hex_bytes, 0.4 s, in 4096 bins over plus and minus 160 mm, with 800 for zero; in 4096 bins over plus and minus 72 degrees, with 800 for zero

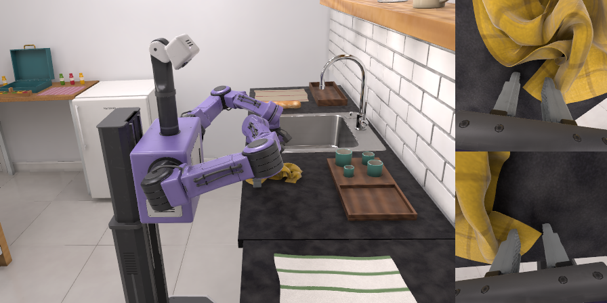R 70 667 1312, 0 100 1, 0 1 -100, 34. L 139 667 1460, -1 100 -1, -91 -2 -42, 34. Base. Camera 680, -2 38 92, 100 5 0

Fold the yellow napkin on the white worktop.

800800814800800800EDC80080180880A807801F09800800800
